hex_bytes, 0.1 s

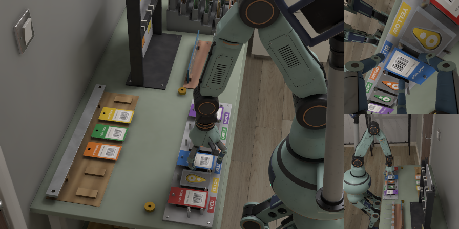R 98 1279 1157, 1 100 0, -98 1 19, 84, tips 0 -50 147, 43 25 147, -43 25 147. Base. Camera 2121, 0 68 73, 100 0 0

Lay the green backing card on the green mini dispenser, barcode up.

7EE82A7CC800800800669800800800800800800800800800800800800
